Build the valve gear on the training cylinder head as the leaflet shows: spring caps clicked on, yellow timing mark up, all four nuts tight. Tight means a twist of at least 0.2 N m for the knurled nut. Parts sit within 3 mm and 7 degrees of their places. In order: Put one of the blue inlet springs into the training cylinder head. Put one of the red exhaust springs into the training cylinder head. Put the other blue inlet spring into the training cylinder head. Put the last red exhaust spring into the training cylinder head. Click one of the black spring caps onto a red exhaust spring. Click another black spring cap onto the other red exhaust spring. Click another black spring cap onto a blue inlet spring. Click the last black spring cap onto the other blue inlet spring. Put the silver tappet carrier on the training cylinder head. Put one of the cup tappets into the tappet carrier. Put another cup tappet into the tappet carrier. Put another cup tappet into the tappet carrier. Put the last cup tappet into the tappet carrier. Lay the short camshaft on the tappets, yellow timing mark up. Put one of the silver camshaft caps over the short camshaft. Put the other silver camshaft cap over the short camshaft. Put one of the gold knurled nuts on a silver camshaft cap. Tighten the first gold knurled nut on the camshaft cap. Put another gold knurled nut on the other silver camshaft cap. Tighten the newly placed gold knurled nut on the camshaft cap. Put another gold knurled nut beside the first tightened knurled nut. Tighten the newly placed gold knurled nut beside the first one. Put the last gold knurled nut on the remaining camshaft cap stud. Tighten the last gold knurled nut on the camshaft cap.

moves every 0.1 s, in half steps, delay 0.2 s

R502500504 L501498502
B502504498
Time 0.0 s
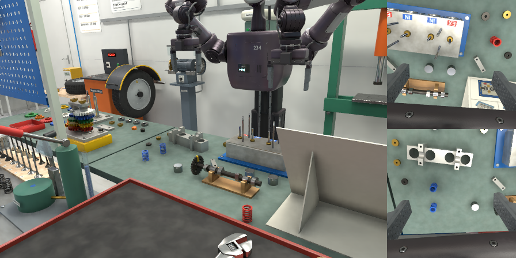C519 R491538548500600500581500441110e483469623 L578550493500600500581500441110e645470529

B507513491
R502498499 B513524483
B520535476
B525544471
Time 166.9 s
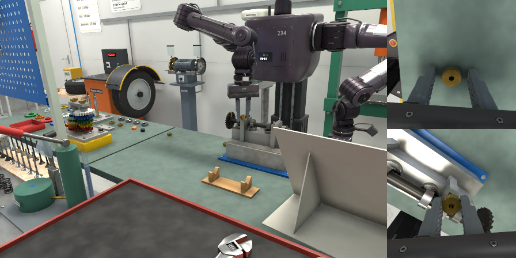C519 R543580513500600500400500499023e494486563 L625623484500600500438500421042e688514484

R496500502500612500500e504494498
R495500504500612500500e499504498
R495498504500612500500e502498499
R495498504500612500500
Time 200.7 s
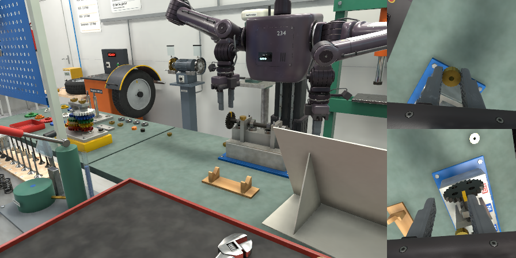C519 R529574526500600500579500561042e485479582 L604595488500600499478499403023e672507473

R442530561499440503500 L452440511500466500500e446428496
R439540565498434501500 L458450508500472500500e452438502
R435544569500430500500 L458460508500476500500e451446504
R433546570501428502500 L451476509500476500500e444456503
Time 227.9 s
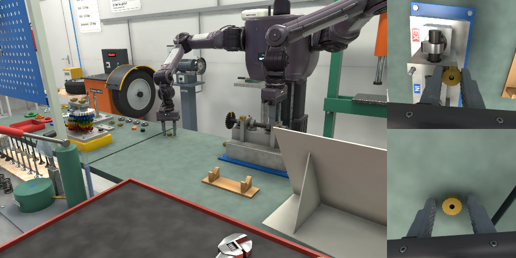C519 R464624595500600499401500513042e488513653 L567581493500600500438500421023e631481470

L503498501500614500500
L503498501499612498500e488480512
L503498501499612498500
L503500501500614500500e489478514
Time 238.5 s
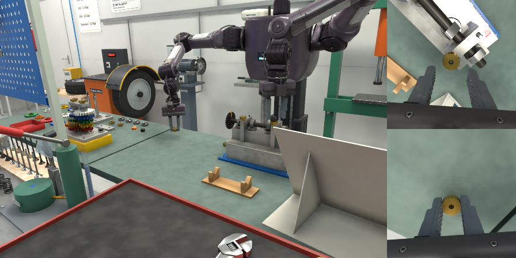C519 R472616589500600500400500499023e488513652 L568575490500600500600500507041e634471475

R575446446502452499500 L510500469498422501500
R575446446502452499500 L510498469500424500500e513512494
R574448445500452500500 L510498469500424500500e511510495
R574448445500452500500 L511500471498422501500e510514493
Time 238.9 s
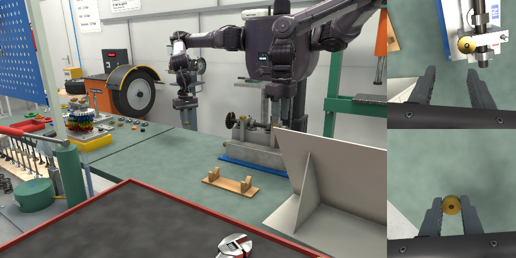C519 R489603574500600500409500459023e482510643 L570575482500600500575500566041e637475473

R576448444500452500500e477460405 L510502469498422501500e512514492
R576448444499452498500e486438397 L510504469500424500500e508516494
R574448445499452498500e499422395 L510504469500424500500e510516493
R573446447500452500500e510424397 L509506472498422501500e506518493
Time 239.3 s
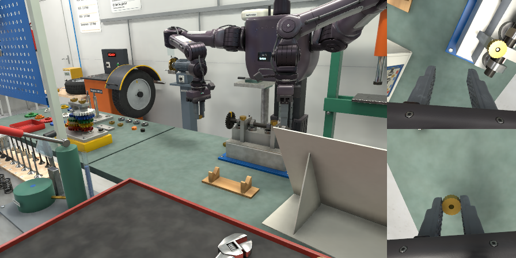C519 R505592561499600500430499428023e476504626 L571575475500600500525500597041e640478472

R572448450500454500500e522426404 L509506472498422501500e506516493
R568452452500456500500e529436414 L509504472500424500500
R562456452499460498500e529454428 L509504472500424500500
R557464457499464498500 L507506473498422501500
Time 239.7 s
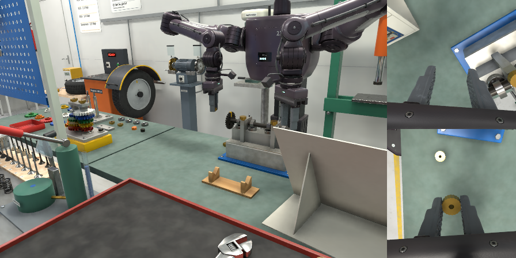C519 R520580549499600500460500408023e477487603 L573577468500600500466500594041e643481470

R555478457500466500500 L507506473498422501500
R555492457500466500500 L507506473500424500500
R556500455499466498500 L506506471500424500500
R556502455499466498500 L508506470498422501500e498512496
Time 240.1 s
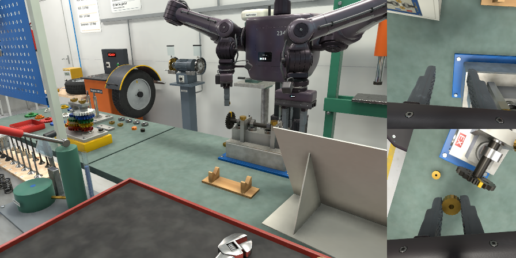C519 R533573538499600500489500401023e484479587 L574578461500600500419500559041e644485469

R552504459500468500500 L507506473498422501500e498510496
R544504467500474500500 L507504473500424500500e496512495
R537504475497482499500 L508504474500424500500
R528506481497488499500 L506504475500422500500
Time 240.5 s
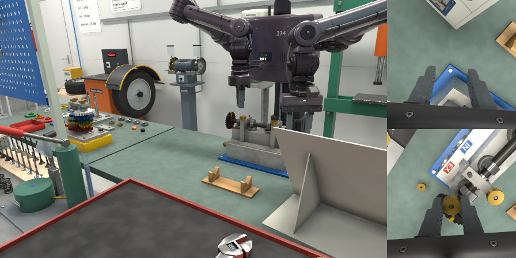C519 R545574528500600501514501401023e492477572 L576580454500600500400500504041e645488468

R515510489500494500500 L505504473500422500500
R505514498500498500500 L505506472498426501500
L506506471497440499500
L507506473499456498500
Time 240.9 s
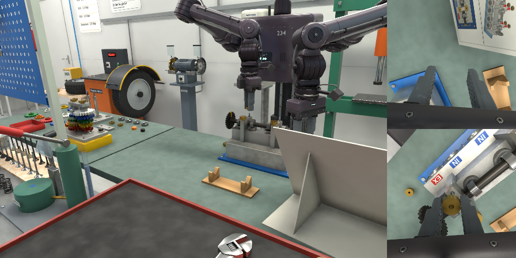C519 R551575523500600500524500403023e497478565 L577581448500600500412500453041e646492467

R499498503 L504502485500478500500
L502500499500494500500
hold
hold
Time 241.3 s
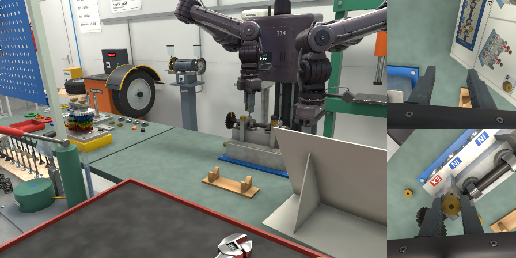C519 R551577522500600500525500403023e497478564 L578583441500600500438500422041e645494466

hold
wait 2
R498500505 L497498503e494494501
R496500506
L498496505
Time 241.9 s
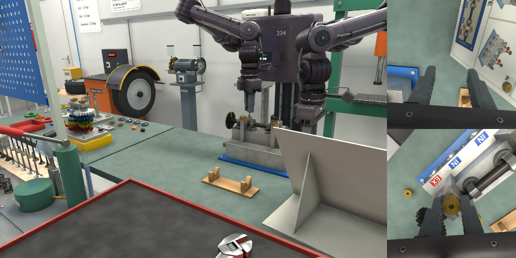C519 R551577522500600500525500403023e497478564 L579583441500600500438500421041e645494466

hold
hold
hold
R501502502
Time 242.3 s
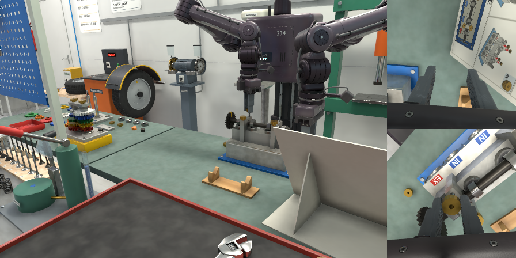C519 R551577523500600500525500403023e496479565 L578583442500600500438500421041e645493466

R501504502
R501504502
R499504503
R500504504
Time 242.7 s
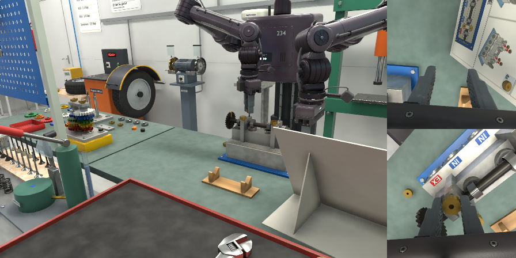C519 R551578522500600500525500403023e496479564 L578583442500600500438500421041e645493466

R500504504
R499508503
R499510503
R499508503
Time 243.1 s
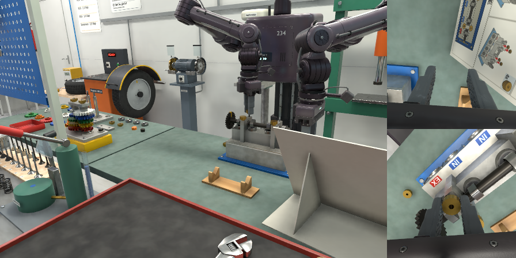C519 R551579523500600500525500403023e496479564 L578583442500600500438500421041e645493466

R499506503
hold
hold
R499500503500548500500
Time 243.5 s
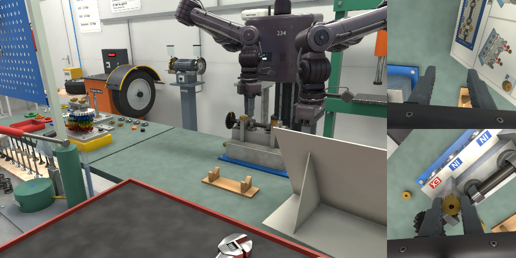C519 R551580522500600500525500403023e496481563 L578583442500600500438500421041e645493466

R499500503500596500500e494518496
R499500503500610500500
R499500503500612500500
R498500501500614500500e502500499
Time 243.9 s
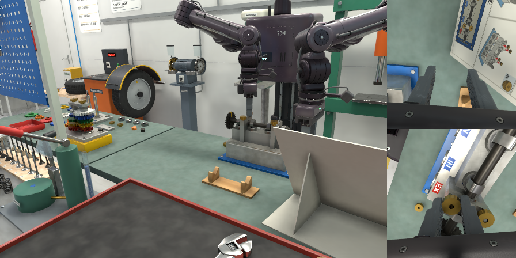C519 R551580523500600500490500401023e496482563 L578583442500600500438500421041e645493466

R498500501500612500500
R498500501500612500500e497506499
R498500501500612500500e504496498
R498500501500612500500e502498499
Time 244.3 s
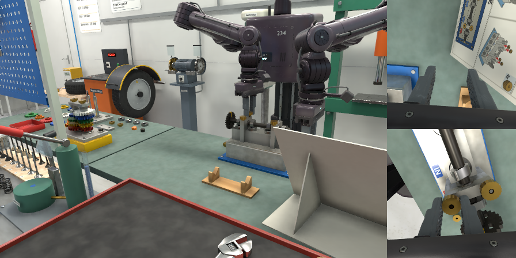C519 R551580523500600500418500442023e495484563 L578582442500600500438500421041e645493466

R496500500500612500500e500502500
R496500500500612500500e503494501
R496500500500614500500
R496500500500614500500e499506498
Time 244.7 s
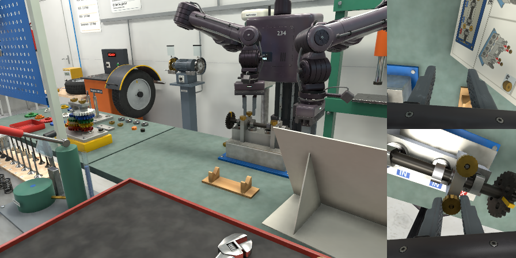C519 R551581523500600500406500534023e495484563 L578583442500600500438500421041e645493466

R496500500500612500500e504494498
R494500501500612500500
R494500501501612502500e499504498
R495500502501612502500e504496498
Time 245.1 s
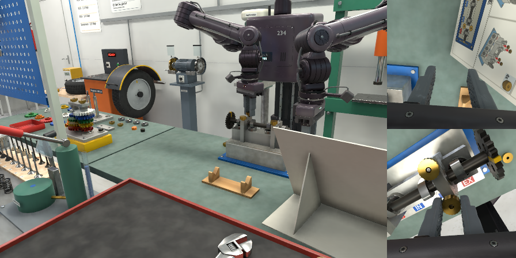C519 R551581523501600500454500589023e495484563 L578582442500600500438500421041e645493466

R495500502501612502500e499504498
R495500502501612502500e504496498
R495500502500614500500e504492500
R495500502500614500500
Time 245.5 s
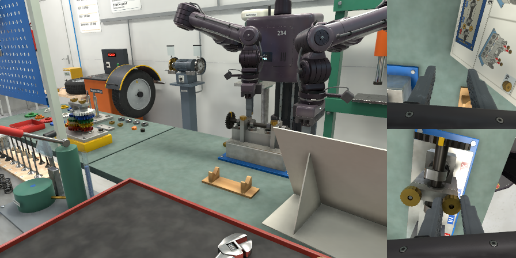C519 R551581522500600500546500589023e495485562 L578583442500600500438500421041e645493466

R495500504501612502500e495510498
R495500504500612500500e504498498
R495500504500604500500
R495500504502564499500e501506497
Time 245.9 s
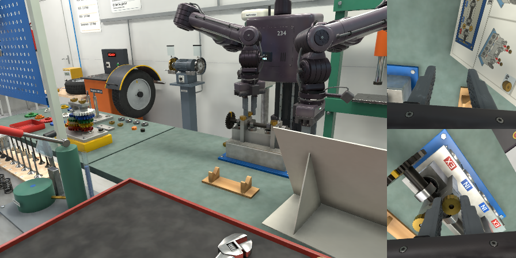C519 R551581522500600500594500533023e494485562 L578583442500600500438500421041e645493466

R495500504500522500500
R495500504500504500500
hold
R499498503
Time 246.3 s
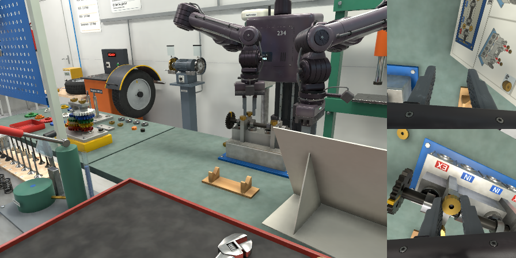C519 R551581522500600500599500484023e494485562 L578583442500600500438500421041e645493466

hold
hold
hold
hold
hold
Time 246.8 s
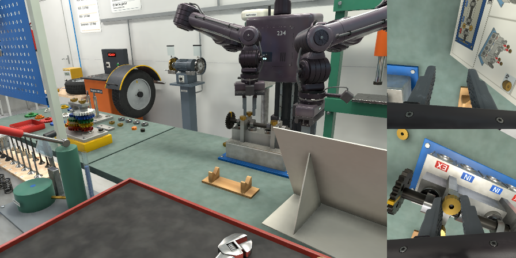C519 R551581522500600500599500483023e495485562 L578583442500600500438500421041e645493466

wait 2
R499498503500500500515
R497500503500500500510
R497500503500498500500
hold
R497500503500492500500
R500498504500454500500
R500498504500410500500
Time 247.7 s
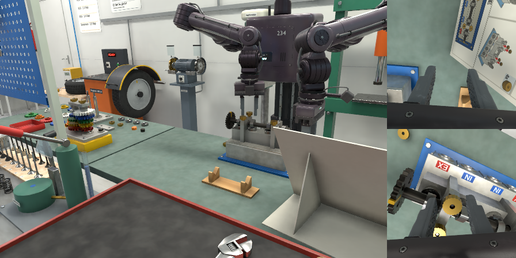C519 R551581522500600500599500485038e494485562 L578583442500600500438500421041e645493466

R502498504500390500500e512476501 L502498504
R500500504500386500500
R500500504498386501500e512474503
R500498504498386501500
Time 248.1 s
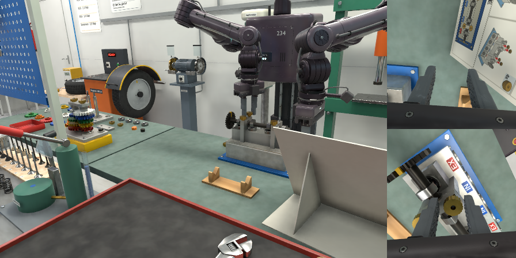C519 R551581522500600500587500550033e496482563 L578583442500600500438500421041e645493466

R499498503500386500500
R501498502500386500500e516476502
R501500502500386500500
R500498504500388500500
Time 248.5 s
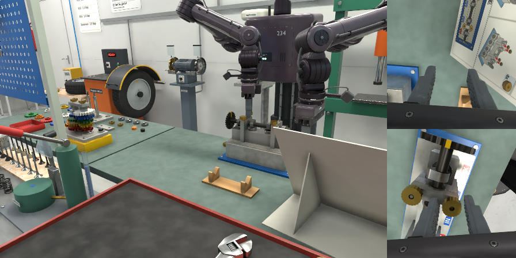C519 R551581522500600500518500598033e498477563 L578583442500600500438500421041e645493466

R499498503498388501500e517474503
R499498503498386501500
R500500504500386500500e521474502
R500500504500386500500
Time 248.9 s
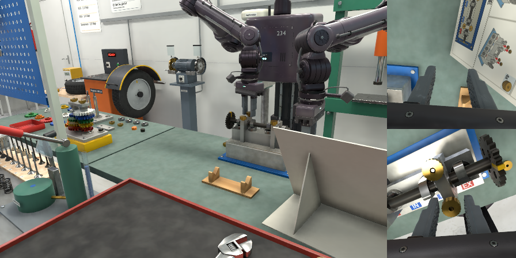C519 R551581522499600500436500577033e502471564 L578583442500600500438500421041e645493466

R499498503500386500500
R499498503500386500500e524476505
R499498503500388500500
R502498504500386500500
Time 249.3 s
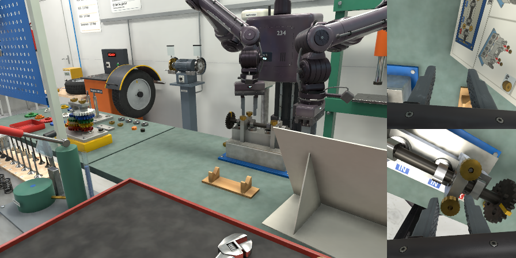C519 R551581522500600500401500512033e507466564 L578583442500600500438500421041e645493466

R502500504499386498500e528476503
R499500503499388498500
R499498503500388500500
R499498503500386500500
